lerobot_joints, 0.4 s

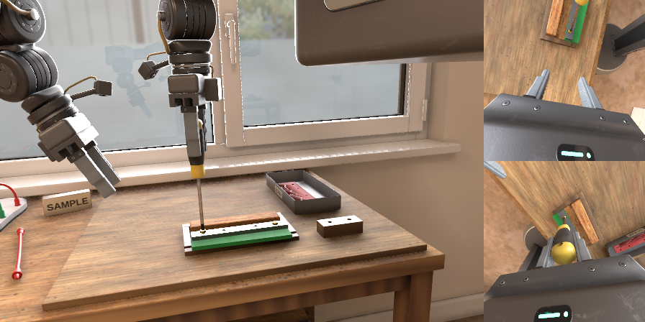R joints 99 -13 -108 75 -73 14 130, 498 76 939, 0 0 -100, 76 -66 0, 33. L joints 86 36 -103 79 -63 26 26, 553 216 890, -17 -45 -88, -94 35 0, 56. Torso joints 751. Camera -41 326 1048, 82 -52 -23, -54 -84 -5
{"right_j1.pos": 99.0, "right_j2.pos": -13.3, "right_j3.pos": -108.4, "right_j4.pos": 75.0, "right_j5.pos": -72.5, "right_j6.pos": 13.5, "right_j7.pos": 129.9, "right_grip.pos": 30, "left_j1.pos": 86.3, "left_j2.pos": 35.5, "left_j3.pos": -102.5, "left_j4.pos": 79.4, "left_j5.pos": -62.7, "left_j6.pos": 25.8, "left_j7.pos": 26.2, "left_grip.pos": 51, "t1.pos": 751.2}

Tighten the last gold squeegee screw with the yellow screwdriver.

{"right_j1.pos": 102.5, "right_j2.pos": -14.0, "right_j3.pos": -112.4, "right_j4.pos": 76.4, "right_j5.pos": -67.9, "right_j6.pos": 17.5, "right_j7.pos": 113.7, "right_grip.pos": 1, "left_j1.pos": 86.4, "left_j2.pos": 35.6, "left_j3.pos": -102.5, "left_j4.pos": 79.7, "left_j5.pos": -62.8, "left_j6.pos": 25.7, "left_j7.pos": 26.3, "left_grip.pos": 51, "t1.pos": 750.0}
